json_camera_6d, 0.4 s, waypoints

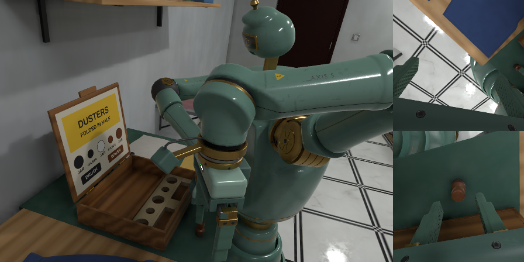R 17 257 865, -9 90 43, -31 38 -87, 48. L 21 147 448, -10 90 43, -20 -44 88, 110. Base. Camera 688, 10 -90 -43
{"right": {"position": [0.017, 0.257, 0.865], "rotation": [0.946, 0.214, -0.244, -0.311, 0.383, -0.870], "gripper": 0.048}, "left": {"position": [0.021, 0.147, 0.448], "rotation": [-0.975, 0.000, -0.224, -0.201, -0.440, 0.875], "gripper": 0.110}, "base": [0.000, 0.000, 0.000]}

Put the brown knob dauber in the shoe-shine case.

{"right": {"position": [0.013, 0.290, 0.882], "rotation": [0.945, 0.215, -0.247, -0.314, 0.383, -0.869], "gripper": 0.048}, "left": {"position": [0.021, 0.147, 0.448], "rotation": [-0.975, 0.000, -0.224, -0.201, -0.440, 0.875], "gripper": 0.110}, "base": [0.000, 0.000, 0.000]}
